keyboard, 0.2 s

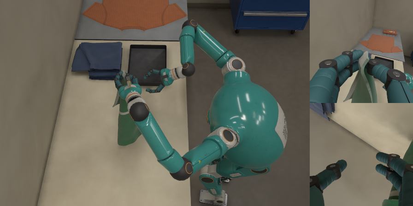R -38 1415 1140, -88 48 0, 28 51 -81, 50, tips 0 -34 146, 12 33 147, -12 33 146. L -132 1091 921, -32 22 92, 95 2 32, 0, tips 0 8 146, 12 -5 147, -12 -6 148. Base. Camera 1651, 0 81 58, 100 0 0

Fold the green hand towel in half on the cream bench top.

R> d1 r1 s1 x1 L> d1 r4 q1 l1
